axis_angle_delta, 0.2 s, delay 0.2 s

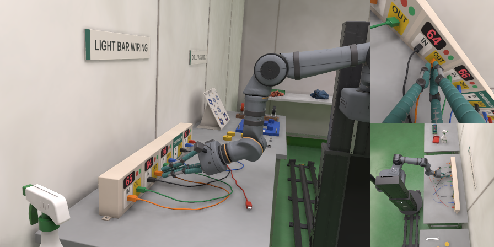R 193 -639 47, 1 -91 -41, 1 -41 91, 9. Base. Camera 1197 -297 442, -94 -27 -21, -28 96 4

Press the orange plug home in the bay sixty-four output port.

position: 0.0 0.0 0.0; gripper: 0.0
base: 0.0 0.0 0.0
